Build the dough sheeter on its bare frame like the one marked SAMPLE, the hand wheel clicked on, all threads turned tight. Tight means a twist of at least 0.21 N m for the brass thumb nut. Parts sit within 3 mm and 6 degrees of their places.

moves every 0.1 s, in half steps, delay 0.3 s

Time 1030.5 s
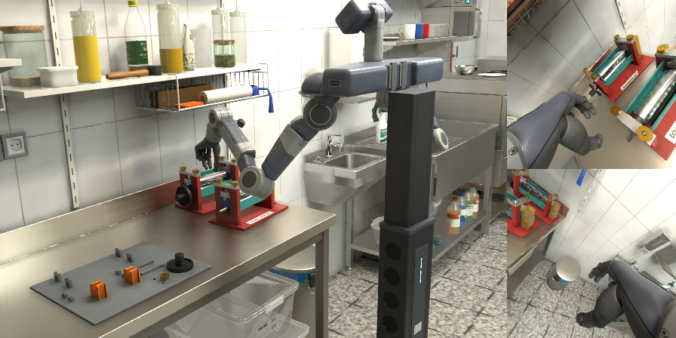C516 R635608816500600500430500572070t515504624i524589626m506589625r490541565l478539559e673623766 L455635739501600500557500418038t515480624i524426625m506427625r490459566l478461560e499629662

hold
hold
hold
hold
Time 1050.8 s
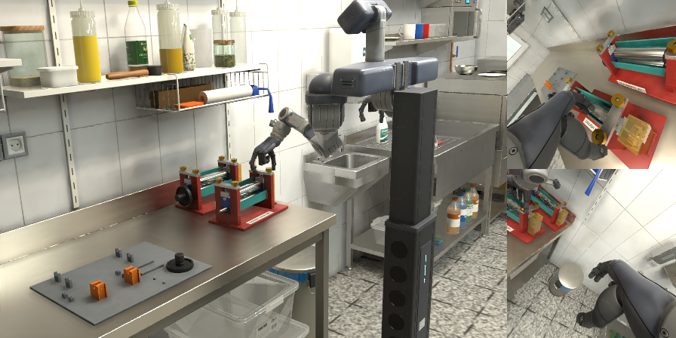C516 R625608820500600500424500565070t515504624i524589626m506589625r490541565l478539559e667623774 L506650786500600500592500539067t515498624i524416625m506415625r490460566l478461560e562611725

Lt501491500
Lt501491500
Lt501490500
hold
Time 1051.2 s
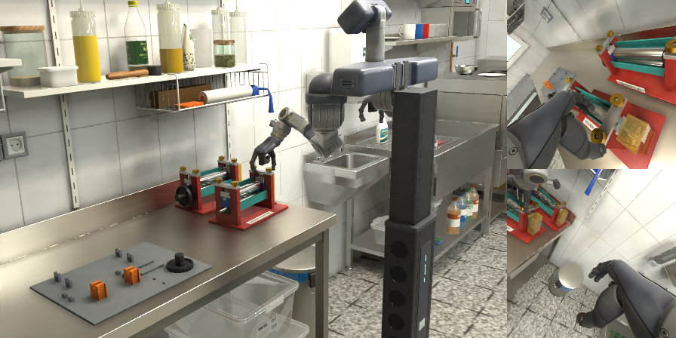C516 R625608820500600500424500565070t515504624i524589626m506589625r490541565l478539559e667623774 L507650787500600500592500539064t514495624i524416625m506415625r490460566l478461560e562611725

L495498493t501489500
L495498488t501488500
L494498483
L493498480t501487500
L490498481t500485500
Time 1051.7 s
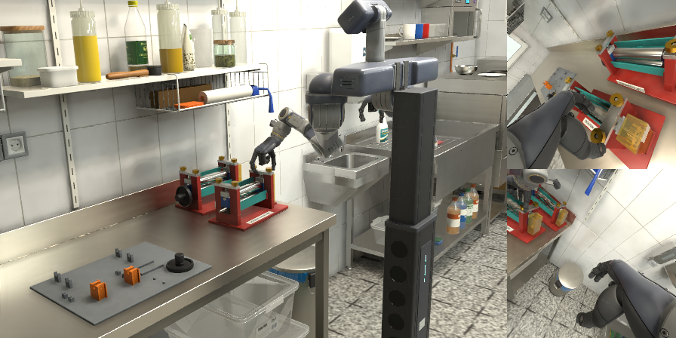C516 R625608820500600500424500565070t515504624i524589626m506589625r490541565l478539559e667623774 L507650786500600500592500539064t515495624i524416625m506415625r490460566l478461560e562611725

L487498483t500484499
L483498485t501483499
L482498487t503483499
L482498492t506484500
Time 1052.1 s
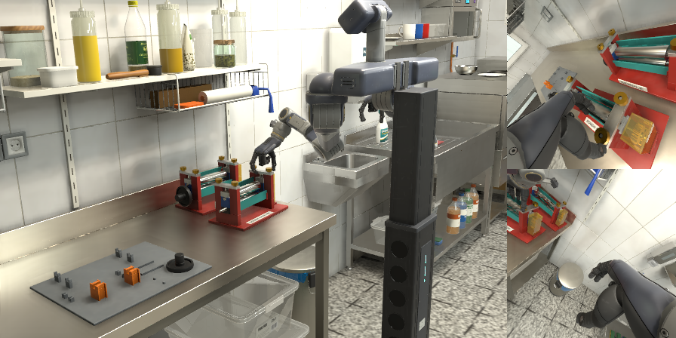C516 R626608820500600500424500565070t515504624i524589626m506589625r490541565l478539559e667623774 L507650784501600500592500538064t514495624i524416625m506415625r490460566l478461560e563613723

L483498497t508489500
L487498499t508496500
L490498501t507501500
L493500500t503507501
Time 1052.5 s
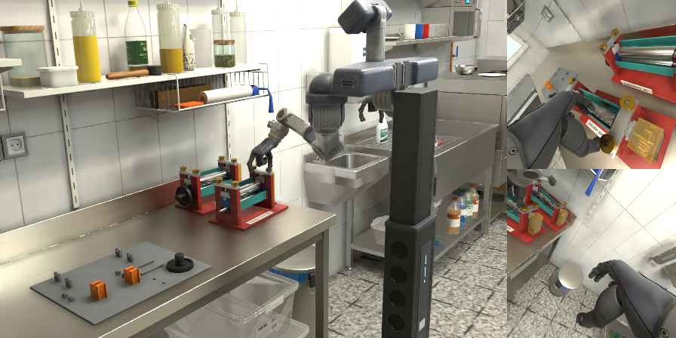C516 R625608820500600500424500565070t515504624i524589626m506589625r490541565l478539559e666623774 L503650782500600500592500539050t512481624i524416625m506415625r490460566l478461560e563614722

L493498500t499510501
L494498503t499512501
L494498506t499512500
L497498510t500512500
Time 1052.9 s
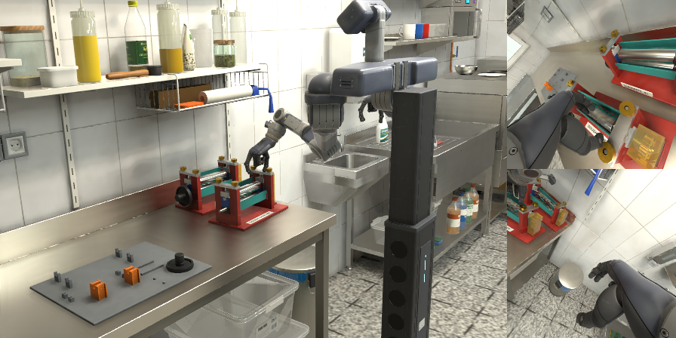C516 R625608820500600500424500565070t515504624i524589626m506589625r490541565l478539559e666623774 L501651782500600500592500539049t518480624i524416625m506415625r490460566l478461560e561614723

L500500512t501512500
L505500512t502512500
L507500511t502512500
L512500512t503513500
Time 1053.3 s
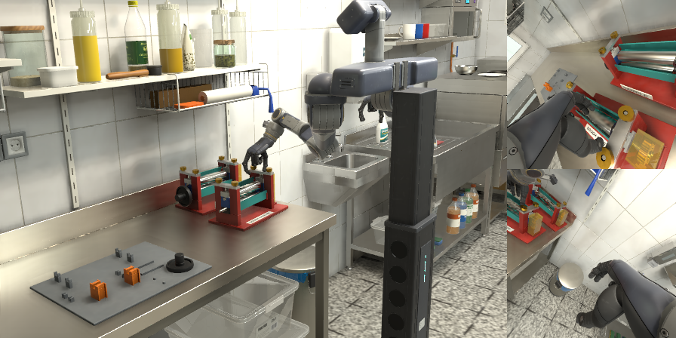C516 R625608820500600500424500565070t515504624i524589626m506589625r490541565l478539559e666623774 L499650784500600500592500539055t514486624i524416625m506415625r490460566l478461560e559612724

L516500512t503515500
L519500511
L500500496t503519499
Lt503521499
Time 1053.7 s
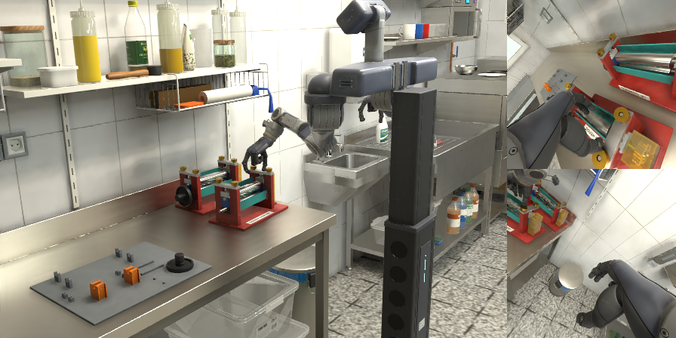C516 R625608820500600500424500565070t515504624i524589626m506589625r490541565l478539559e667623774 L499650786500600500592500539054t514484624i524416625m506415625r490460566l478461560e558610725

Lt502519498
hold
Lt501517498
hold
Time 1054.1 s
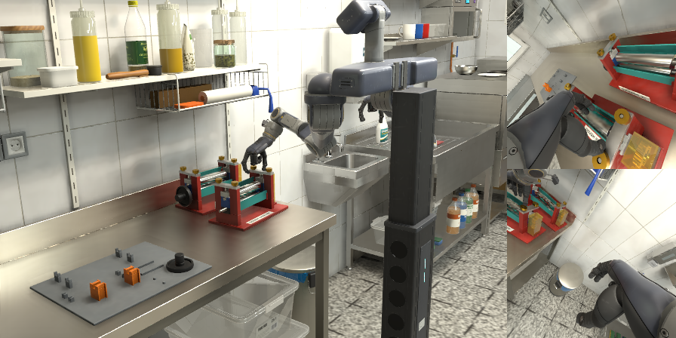C516 R625608820500600500424500565070t515504624i524589626m506589625r490541565l478539559e667623774 L498650786500600500592500539059t516489625i524416625m506415625r490460566l478461560e558610725

Lt499506500i500505500m500505501
L512500503t499495500
L511494504t499494500i500505500
L506482501t499504500i500501500m500501500
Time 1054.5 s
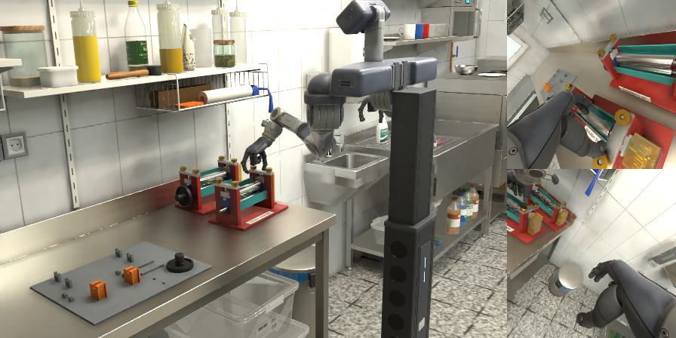C516 R625608820500600500424500565070t515504624i524589626m506589625r490541565l478539559e667623774 L498650785500600500592500539060t517491624i524416625m506415625r490460566l478461560e558610725

L518474501t500490499i499510499m500510498r500500499l501500499
L566480510t501475495i499517497m500517495r500500497l501500497
L598492515t502466491i498520496m500519494
L568498510t499507501i501494501m501494502r500500501l500500501
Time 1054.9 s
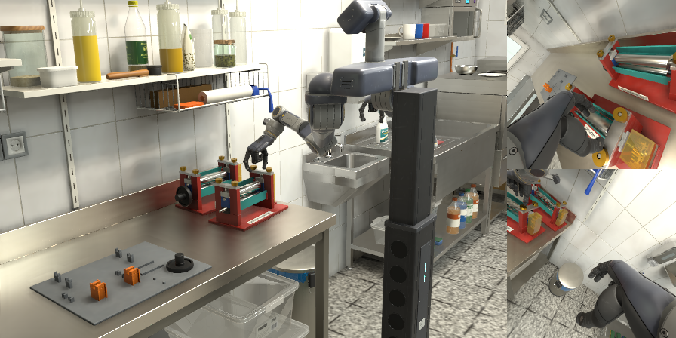C516 R626608821500600500424500565070t515504624i524589626m506589625r490541565l478539559e667623774 L500648787500600500592500539050t516486624i524421625m506420626r490460566l478461560e558609726

Ll500500502
Lm500487504
L496500495l500500501
Li500499500
